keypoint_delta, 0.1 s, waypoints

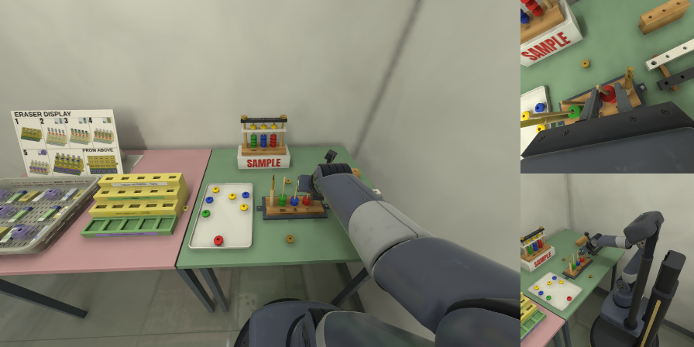R 174 430 428, 6 76 64, 99 1 -11, 29. Base. Camera 539, 0 65 76, 100 0 0

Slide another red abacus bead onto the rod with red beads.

R500526500506500499496500500 B500499500
